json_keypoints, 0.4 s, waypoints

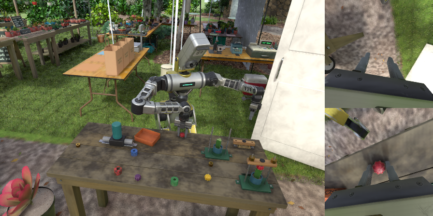R 333 -108 816, 0 0 -100, 57 82 0, 37. L 300 460 853, 0 0 -100, -63 78 0, 50. Base. Camera 1367 -601 1641, -83 28 -48, 30 95 3
{"right": {"points": [333.1, -107.6, 935.5, 316.9, -131.7, 815.6, 349.3, -84.5, 815.4]}, "left": {"points": [299.6, 460.4, 972.9, 278.0, 487.3, 852.7, 322.1, 432.9, 853.1]}, "base": [0.0, 0.0, 0.000]}

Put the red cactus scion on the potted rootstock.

{"right": {"points": [333.1, -108.4, 935.7, 318.1, -129.8, 815.7, 348.2, -86.5, 815.8]}, "left": {"points": [299.7, 460.3, 972.9, 278.2, 487.4, 852.8, 322.0, 432.7, 853.0]}, "base": [-0.6, -0.1, 0.000]}
